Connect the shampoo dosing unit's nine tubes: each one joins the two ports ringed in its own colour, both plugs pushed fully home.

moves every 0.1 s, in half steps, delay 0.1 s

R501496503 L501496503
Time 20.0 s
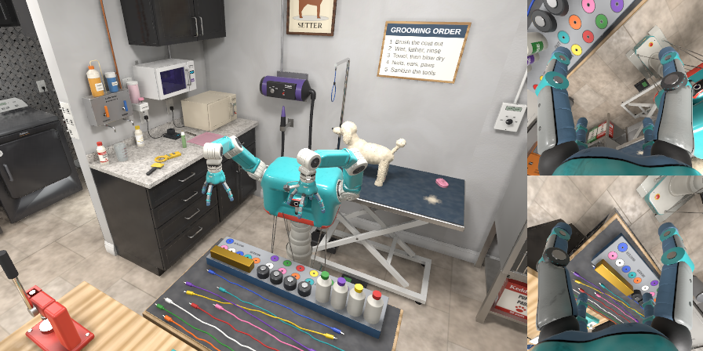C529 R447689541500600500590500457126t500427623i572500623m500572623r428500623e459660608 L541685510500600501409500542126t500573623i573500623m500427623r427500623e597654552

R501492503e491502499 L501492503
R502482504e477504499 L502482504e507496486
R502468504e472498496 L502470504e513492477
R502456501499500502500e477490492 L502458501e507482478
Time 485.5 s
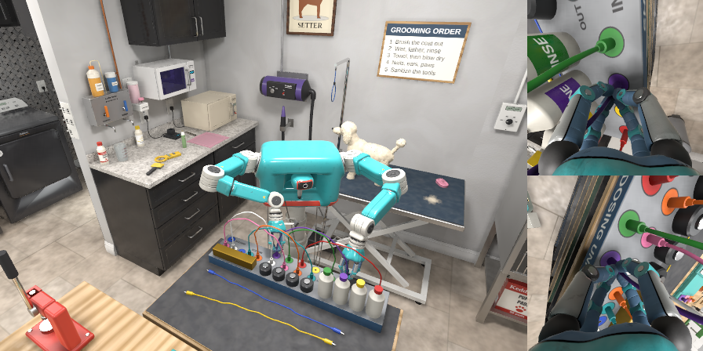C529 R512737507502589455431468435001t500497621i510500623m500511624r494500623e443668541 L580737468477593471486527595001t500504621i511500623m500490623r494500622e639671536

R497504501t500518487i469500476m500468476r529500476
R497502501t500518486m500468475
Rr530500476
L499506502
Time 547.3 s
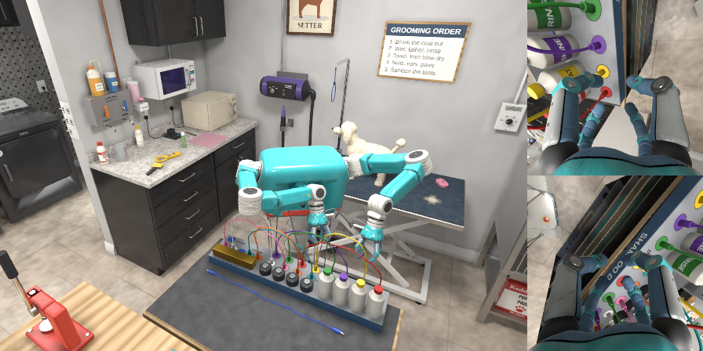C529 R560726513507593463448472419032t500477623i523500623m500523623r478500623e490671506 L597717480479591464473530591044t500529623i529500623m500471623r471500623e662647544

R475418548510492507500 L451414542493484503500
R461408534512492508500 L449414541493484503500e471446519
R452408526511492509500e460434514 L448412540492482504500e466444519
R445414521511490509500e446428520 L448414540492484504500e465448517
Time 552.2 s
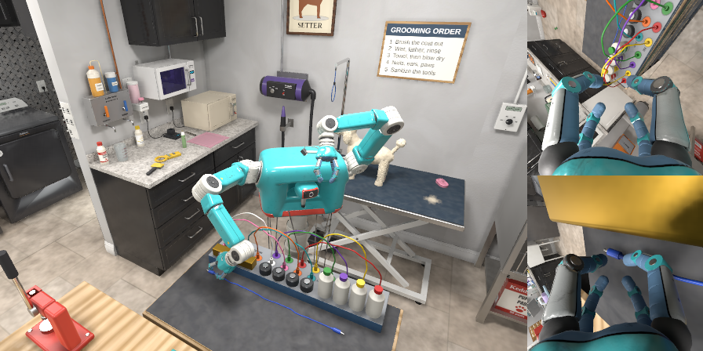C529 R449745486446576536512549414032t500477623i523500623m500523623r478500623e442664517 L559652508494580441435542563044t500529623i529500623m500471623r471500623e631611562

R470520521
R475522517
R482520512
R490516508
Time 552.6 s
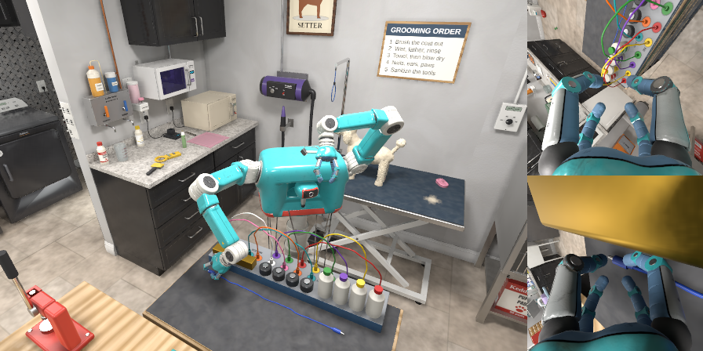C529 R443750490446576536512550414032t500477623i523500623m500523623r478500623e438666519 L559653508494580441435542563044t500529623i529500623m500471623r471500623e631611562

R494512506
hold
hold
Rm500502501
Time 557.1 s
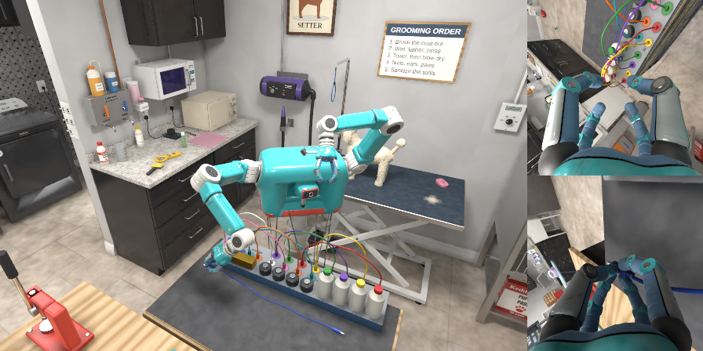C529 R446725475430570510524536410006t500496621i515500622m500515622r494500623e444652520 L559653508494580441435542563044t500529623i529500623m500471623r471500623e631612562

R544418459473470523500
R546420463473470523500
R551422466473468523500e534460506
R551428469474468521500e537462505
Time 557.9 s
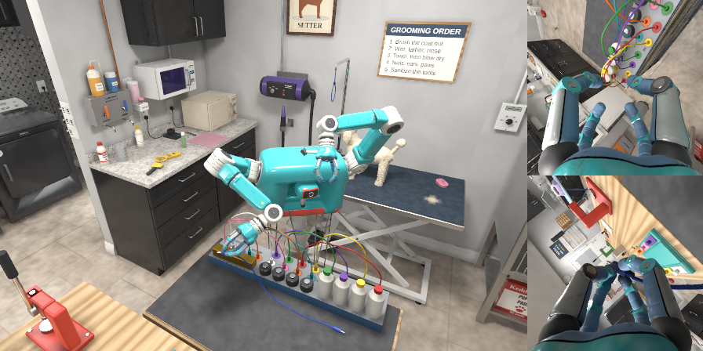C529 R468691457421535450557514419006t500496621i515500622m500515622r494500623e459637522 L559653508494580441435542563044t500529623i529500623m500471623r471500623e631611562

R560434477473470523500
R562436479473468523500e538476508
R562438479473468523500
R565438481474470521500
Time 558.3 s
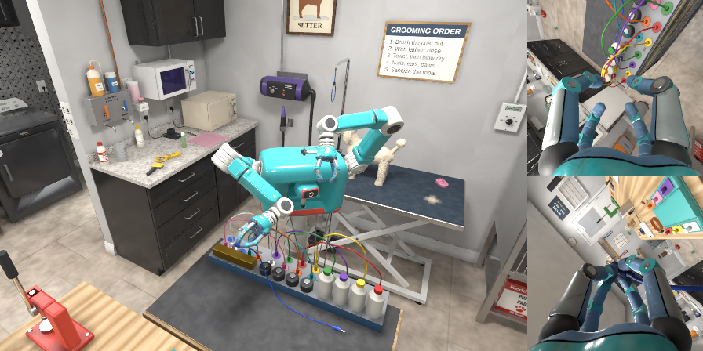C529 R482676451432509427573509432006t500496621i515500622m500515622r494500623e467632523 L559653508495580441435542563044t500529623i529500623m500471623r471500623e631612562

R567438482474470521500
R568440480471468522500
R568440480471468522500t500506496i490500495m500489494r514500491e534488506
R570440481473470523500e536488507
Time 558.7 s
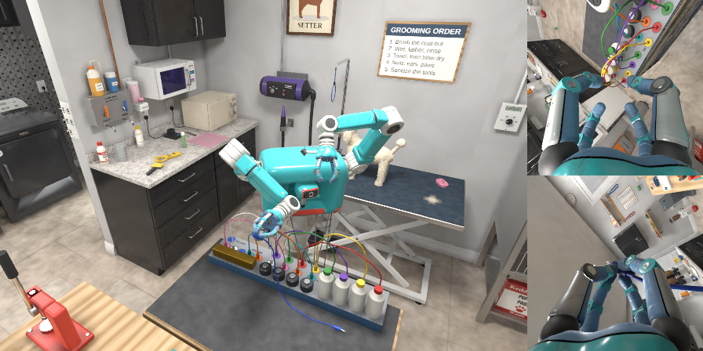C529 R497663446452482414586510449006t500496621i514500622m500515622r494500623e474630524 L559652508494580441435542563044t500529623i529500623m500471623r471500623e631612562

R573438483473470523500i489500494m500489495e523498498
R575440485473468523500t500503498i493500497m500494497r509500494e508510491
R574442482473468523500t500504498m500493497r510500494e495520485
R576440483471468522500t500506497i490500496m500491496r513500493e492526480
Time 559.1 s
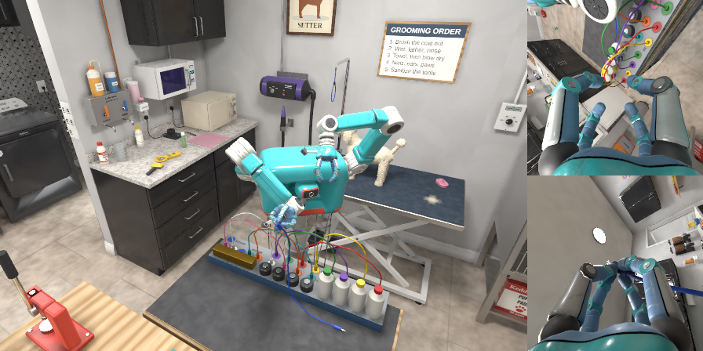C529 R514649442477458412593518468007t500495622i515500622m500515622r493500623e477631523 L559653509494580441435542563044t500529623i529500623m500471623r471500623e631612562

R576438483471468522500t500507496i488500494m500489494r515500491e504516486
R579438485473468523500t500509495i486500493m500487493r517500490e511514491
R581436486473468523500t500510494i485500492m500485492r518500488e512518489
R579436485473468523500t500511493i483500490m500483491r520500486e521514490
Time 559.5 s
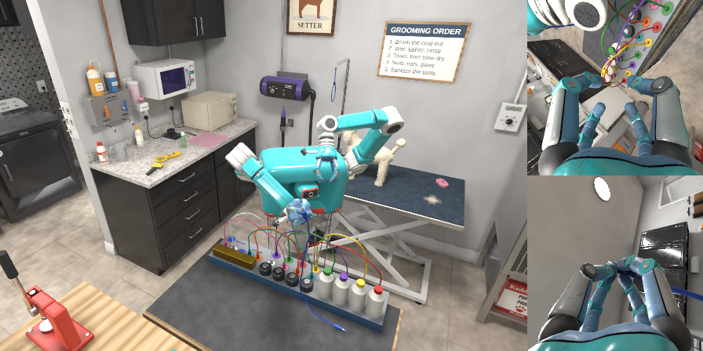C529 R532636438506439421595529485007t500495622i514500622m500515622r494500623e479635520 L559653508494580441435542563044t500529623i529500623m500471623r471500623e631612562

R575438485474470521500
R571440487478474519500t500504498i492500496m500492496r511500493e523520487
R557446490480478516500t500507495i487500492m500487493r517500489
R542452491484482513500t500510494i484500491m500483491r520500487
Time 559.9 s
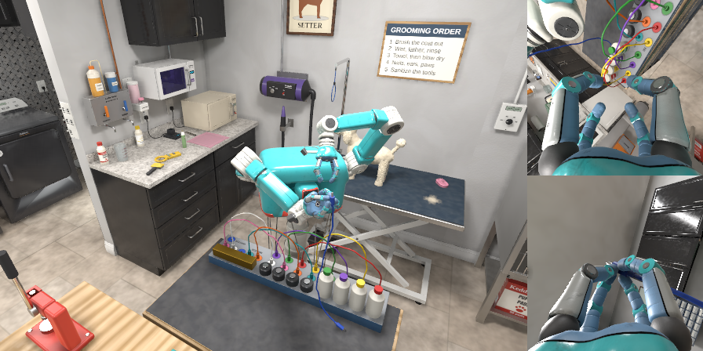C529 R549622435531428438591542498006t500496621i514500622m500515622r493500623e484639517 L559652508494580441435542563044t500529623i529500623m500471623r471500623e631612562

R530460494489486509500
R521468497494490506500
R510480499496496502500t500505496i489500494m500489494r515500491
Rt500502499i494500497m500494497r510500495
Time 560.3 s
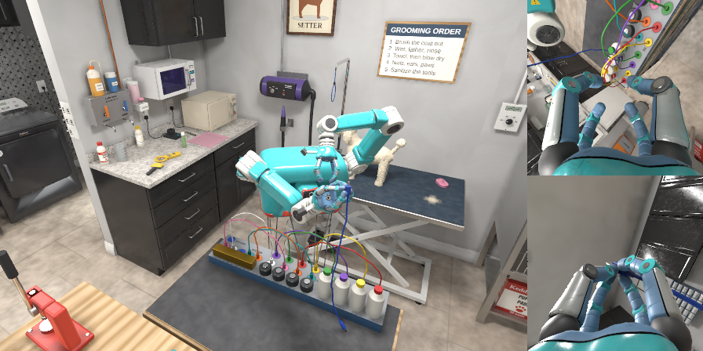C529 R555615433542427446588547503005t500497621i514500622m500515622r494500623e488640517 L559653508494580441435542563044t500529623i529500623m500471623r471500623e631612562

hold
Rt500504498i493500497m500493497r511500494
Rt500506497i491500496m500490496r513500492
Rt500507495i489500494m500488494r515500490
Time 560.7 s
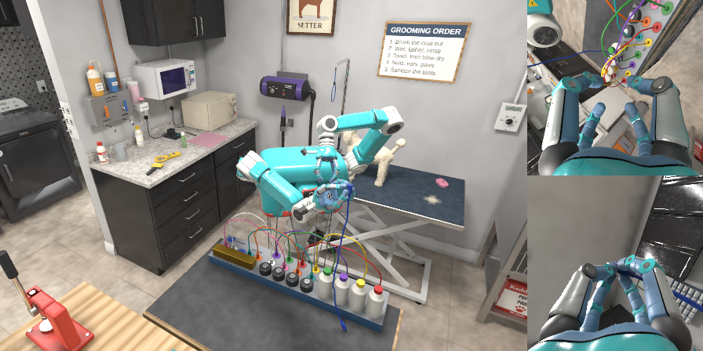C529 R555615433541426447588547503008t500495622i514500622m500516622r493500624e488640517 L559653508494580441435542563044t500529623i529500623m500471623r471500623e631612562

Rt500508495i487500493m500486493r517500489
R501494503t500510494i484500491m500484491r519500487
R501484503t500510494i483500491m500483491r520500487
R499470504498500499500t500505497i490500495m500490495r514500492
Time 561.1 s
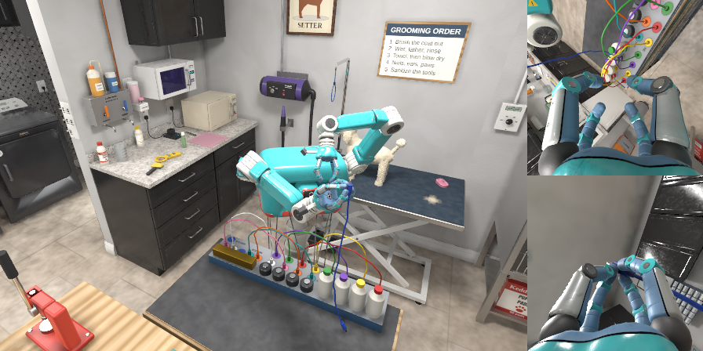C529 R555614433541426447588547503005t500497621i514500622m500515622r494500623e488640517 L559653508494580441435542563044t500529623i529500623m500471623r471500623e631612562

R499458504497502498500t500500501i497500498m500497498r507500496
R498448506498504496500t500503498i492500496m500492496r512500493
R498440511498504496500t500506497i490500495m500489495r514500491e507480514
R495430518498504496500t500508495i488500494m500487494r516500490e507472519
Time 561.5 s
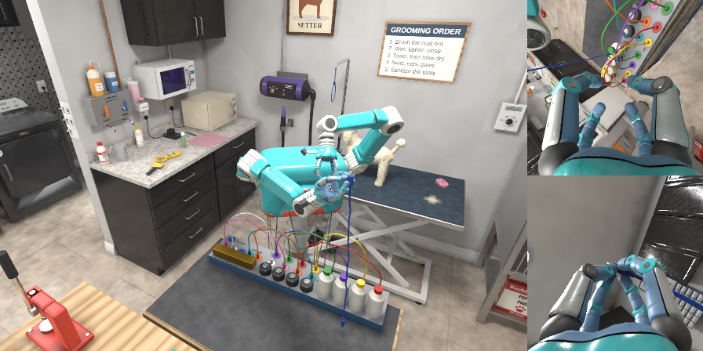C529 R555605434539425447589546500007t500495622i514500622m500516622r493500624e489637519 L559653508494580441435542563044t500529623i529500623m500471623r471500623e631612562

R493420529496504495500t500508495i486500493m500486493r518500489e500468522
R489412536496504492500t500509494i484500491m500484492r520500487e495464526
R487404542496506492500t500508495i485500492m500485492r519500488e497462529
R487394549496506492500t500506496i487500493m500487493r517500489e497460534
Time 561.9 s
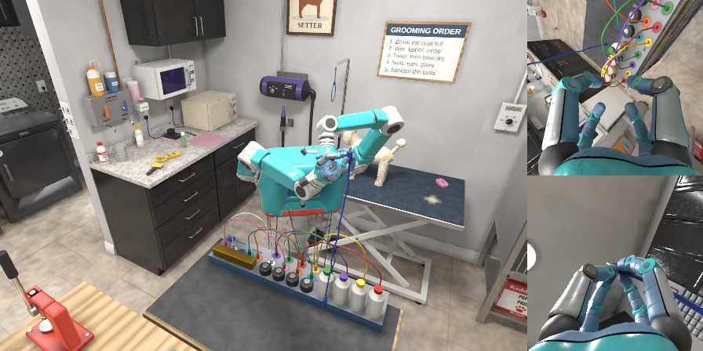C529 R553587440534421448591541496005t500497621i514500622m500516622r493500623e489629525 L559652508494580441435542563044t500529623i529500623m500471623r471500623e631611562

R485388555495508489500t500502499i493500497m500493497r511500494e499460538
R483386563493510488500i494500497r510500494e502460540
R484392568494512487500t500503498i492500496m500492496r512500493e504462541
R487402571494512484500t500506497i490500495m500490495r514500491e511466541
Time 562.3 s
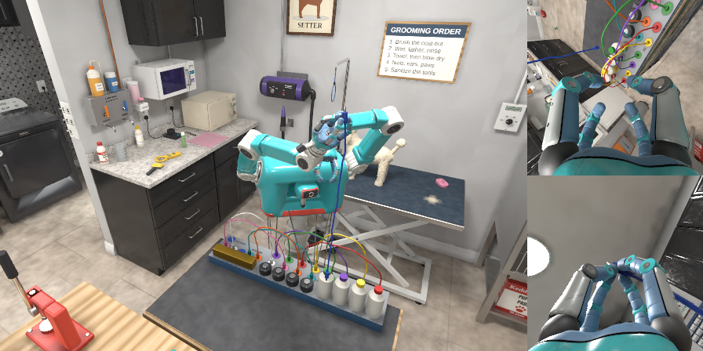C529 R549563452524417450593534488007t500496621i514500622m500516622r493500624e489621533 L559653508494580441435542563044t500529623i529500623m500471623r471500623e631612562

R494412568494514484500t500507496i488500494m500488494r516500490e525476535
R501422568495516482500t500508495i486500492m500486493r518500488e536482533
R507430569498518482500t500509494i484500491m500484492r520500487
R508438575499520483500t500508495i485500492m500485492r519500488
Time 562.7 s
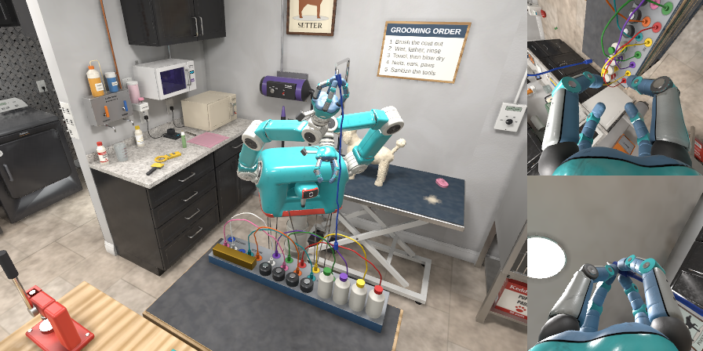C529 R548545467507413451595521477005t500497621i514500622m500516622r493500623e496616541 L559653508494580441435542563044t500529623i529500623m500471623r471500623e631612562

R513448575502520487500t500500499i495500498m500495498r508500496
R514458569507520493500t500498500i498500499m500498499r505500497
R513468561513516506500t500498500r504500497
R510478554515512514500
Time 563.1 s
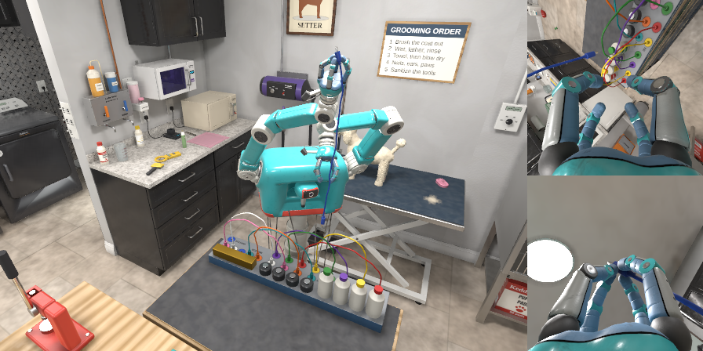C529 R550535482493415447592515463008t500495621i515500622m500516622r492500624e502612550 L559652508494580441435542563044t500529623i529500623m500471623r471500623e631612562

R509486549514508519500
R514492540513504523500
R522494531512502522500r505500498e476486518
R523496527508502520500e483494503
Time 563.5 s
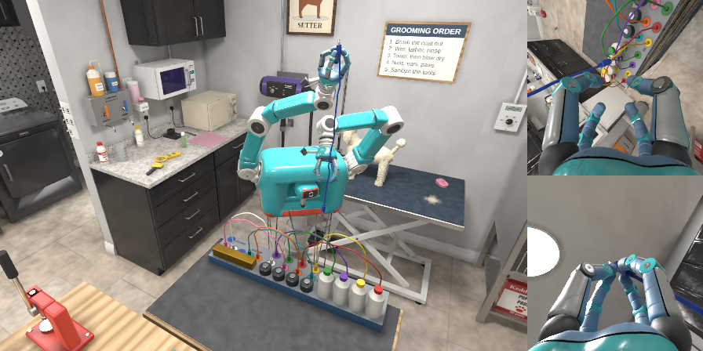C529 R553533492503421439586533461009t500494621i515500622m500517622r492500623e496607557 L559652509494580441435542563044t500529623i529500623m500471623r471500623e631612562

R516500523508502517500e480496501
R506498523506500513500e477494502
R502496526504500512500e477496502
R500496519502500508500
